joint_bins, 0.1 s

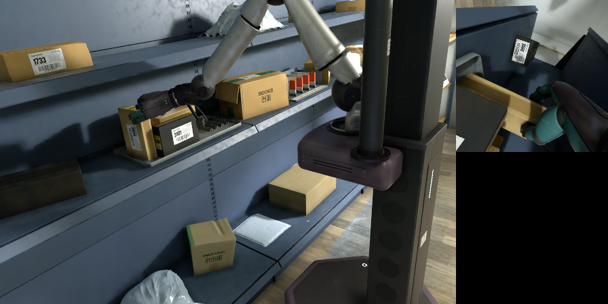R joints -26 35 4 103 -21 -33 -65, 624 339 946, 94 5 -34, -5 100 0, 35, tips 15 21 124, 24 71 125, 6 71 126, -10 43 56, -22 42 51. Torso joints 584. Base. Camera -375 919 1258, 67 -64 -39, -72 -69 -10

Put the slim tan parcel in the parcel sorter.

125 124 128 135 132 126 126 55 128 128 128 128 128 128 128 128 128 128 128 128 128 128 128 128 128 128 128
